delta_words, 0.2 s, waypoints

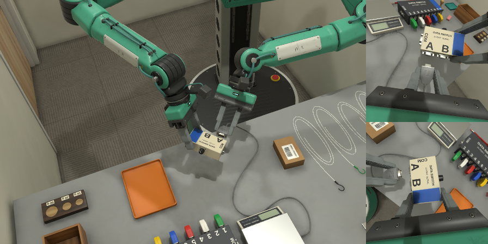R -35 873 656, 27 89 -37, -33 -27 -90, 60. L 52 901 704, -37 67 -64, -91 -13 39, 30. Camera 1002, -6 77 63, 100 7 0

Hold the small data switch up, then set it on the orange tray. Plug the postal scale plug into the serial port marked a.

R up 1 tipaway 0 close 10 L right 1 close 30
